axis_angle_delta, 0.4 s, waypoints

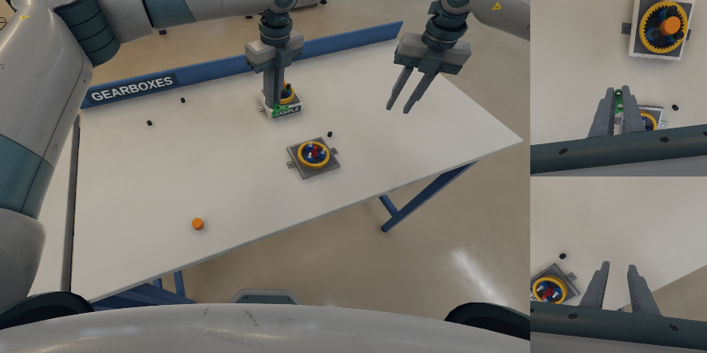R 628 -340 137, 0 0 -100, -31 -95 0, 32. L 649 -8 128, 0 0 -100, 58 -81 0, 13. Base. Camera 126 0 565, 54 1 -84, 2 -100 0

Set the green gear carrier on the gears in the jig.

right position: 0.0 0.0 0.0; rotation: -0.99 -0.16 0.00 0.1
left position: -6.0 -9.1 -2.0; rotation: -0.01 0.01 -1.00 10.4; gripper: 0.0
